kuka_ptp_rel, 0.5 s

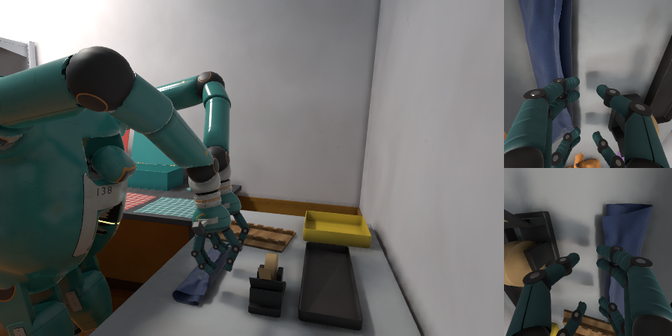R joints 108 45 -110 105 83 -55 -92, 470 -97 66, 20 -1 -98, -98 6 -20, 25, tips 0 -21 145, 12 20 146, -12 20 147. L joints 119 29 -121 98 -85 43 86, 473 17 67, 22 -2 -98, 97 -5 22, 24, tips 0 21 146, 12 -20 146, -12 -20 147. Torso joints 476. Base. Camera 640 -789 420, -15 98 -17, 99 15 5

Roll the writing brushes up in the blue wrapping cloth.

R: PTP_REL {A1 0.65, A2 -2.13, A3 0.64, A4 3.22, A5 -1.82, A6 -1.16, A7 5.92}
R: GRIP(24.4)
L: PTP_REL {A1 1.47, A2 2.83, A3 -1.80, A4 6.94, A5 -4.52, A6 -1.56, A7 5.42}
L: GRIP(24.2)
